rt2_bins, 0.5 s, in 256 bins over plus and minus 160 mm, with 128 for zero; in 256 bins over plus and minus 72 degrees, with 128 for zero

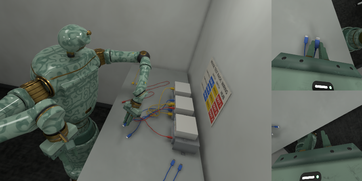R 423 -363 252, 17 0 -98, 0 -100 0, 30. L 450 14 78, -14 -48 -87, -96 29 0, 15. Base. Camera 736 -525 793, -33 73 -60, 89 46 7

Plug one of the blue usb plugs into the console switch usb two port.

0 128 128 128 128 128 128 186 140 211 155 128 127 181 255 128 128 128
